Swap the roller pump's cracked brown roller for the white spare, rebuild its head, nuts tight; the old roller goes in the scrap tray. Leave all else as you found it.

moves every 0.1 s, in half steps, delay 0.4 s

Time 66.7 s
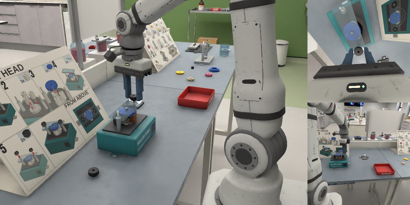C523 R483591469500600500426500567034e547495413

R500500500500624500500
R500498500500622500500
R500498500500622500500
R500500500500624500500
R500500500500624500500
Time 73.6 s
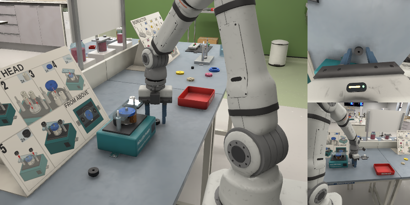C523 R501619484500600500600500494043e541499428

R480398475500516500500
R472406463500516500500
R457424446500518500500
R446444433500518500500
R438472425500516500500
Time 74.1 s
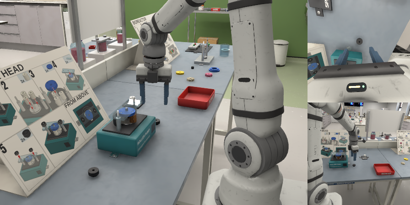C523 R498596481500600500599500483065e549495415

R440494424498514501500
R448510434498510501500
R461516450498508501500
R476514468
R486508484
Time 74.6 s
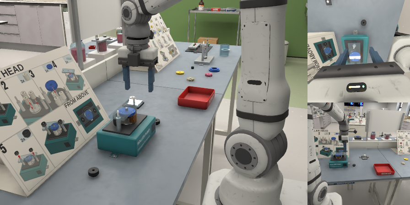C523 R485583464500600501595500469065e552494408

hold
R497502499
hold
hold
R502510499500502500500
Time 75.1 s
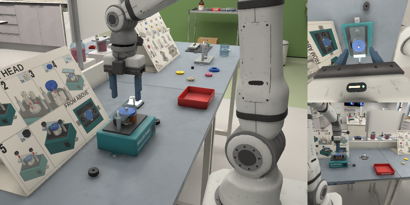C523 R479586456500600500594500465065e551494408

R501522497
R499534498
R500540500
R500530500
R500516500
hold
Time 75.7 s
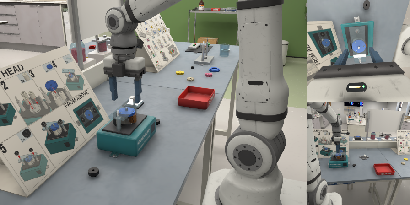C523 R479589456500600500594500465065e549494409

hold
R500500500500500500460
R500500500500500500460
R500500500500500500460
R500500500500500500460
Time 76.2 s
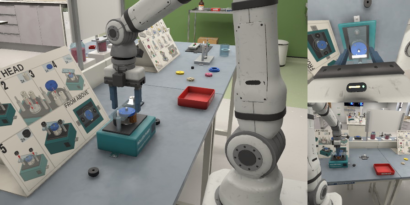C523 R479595456500600500594500465065e548495410

R500498500500500500460
R500500500500500500490
R500500500500500500490
R500500500500500500490
hold
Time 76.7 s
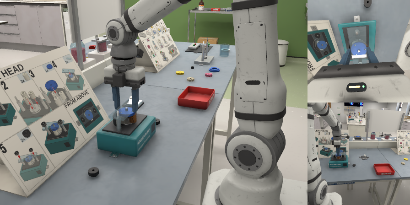C523 R479595456500600500594500465048e548495410

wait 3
R500490500
R500478500
R500468500
R503462501
R512458504
R527462509
R554478519
R577494530
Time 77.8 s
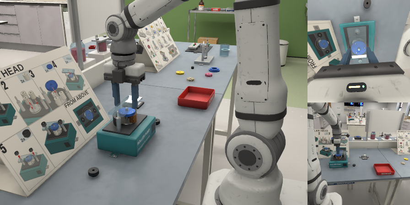C523 R479591456500600500594500465047e549494409

R591516533
R593532534
R591550533
R586562531
R573574526
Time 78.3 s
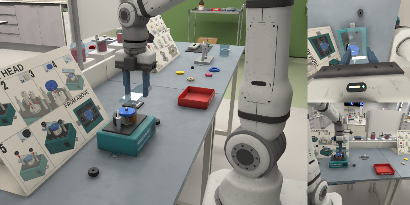C523 R489584460499600500594500465047e556494404

R561584522
R547590517
R532592512
R517578506
R507560502
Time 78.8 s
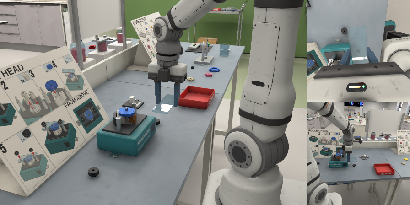C523 R513600468499600499593500464047e558494404

R502536499
R500520500
R500508500
hold
hold
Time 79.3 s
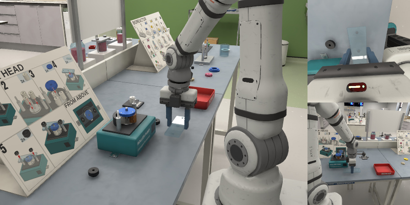C523 R519618471500600500593500464047e552495414

R500500500500498500518
hold
R500500500500500500500
hold
hold
hold
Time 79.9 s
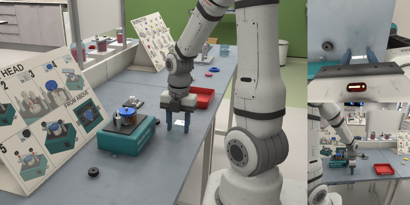C523 R519621471500600500594500465047e551495416

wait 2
R500488500500500500503
R500474500
R499452498
R497432499
R493412498
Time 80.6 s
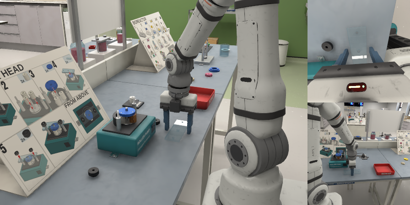C523 R519621471500600500594500465065e551495416

R488400496
R478396493
R466398489
R449410482
R432428476
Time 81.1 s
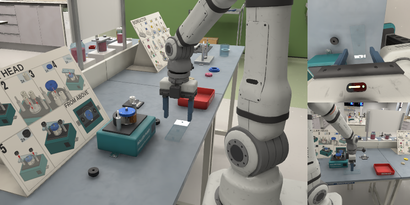C523 R518604470500600500594500465068e559494403

R413460470
R402488465
R400514464
R407530466
R424534472
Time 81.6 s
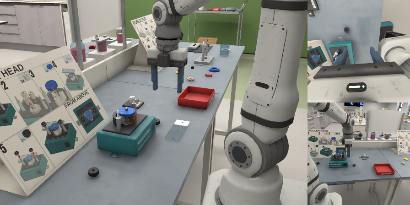C523 R505581465500600500594500465068e562494399

R442528481
R464518488
R480512492
R492504496
R497502499
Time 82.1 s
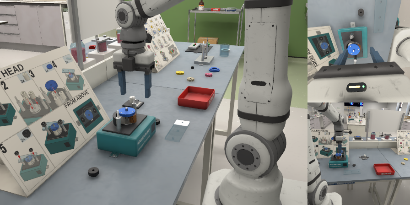C523 R483585457501600500594499465068e552494407

hold
hold
R500510500
R499524498
R499540498
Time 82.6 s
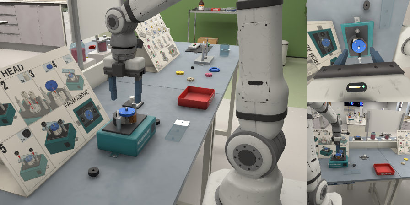C523 R479587456500600500594500465068e550494408

R499544498
R500534500
R500518500
R500506500
hold
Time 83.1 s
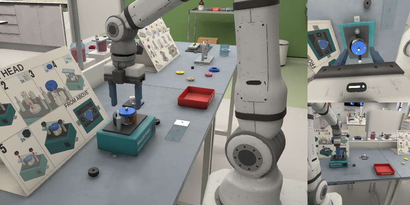C523 R479593456500600500594500465068e548494409

hold
R500500500500500500460
R500500500500500500460
R500500500500500500460
hold
R500498500500500500460
R500498500500500500460
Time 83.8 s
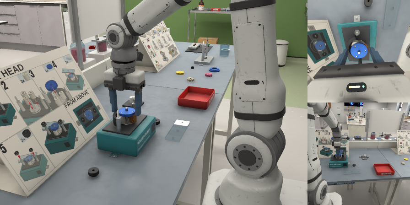C523 R478597456500600500594500465068e546495410

R500500500500500500490
R500500500500500500490
R500500500500500500490
hold
hold
